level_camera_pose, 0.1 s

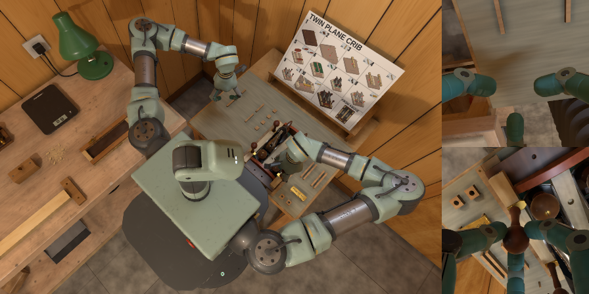R 246 1029 334, 0 100 0, 26 0 97, 21, tips 0 -18 146, 16 9 146, -16 10 146. L 16 1003 654, 0 100 0, 91 0 -41, 40, tips 0 28 133, 24 -14 132, -24 -14 133. Base. Camera 1153, 0 92 39, 100 0 0
R561757334500600500526500597021t500500500i500500500m500500500 L504751414500600500591500459040t500500500i500500500m500500500 B500500500

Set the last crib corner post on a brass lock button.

R562758333500600500526500597006t500508496i490493495m510495496 Lm501501500
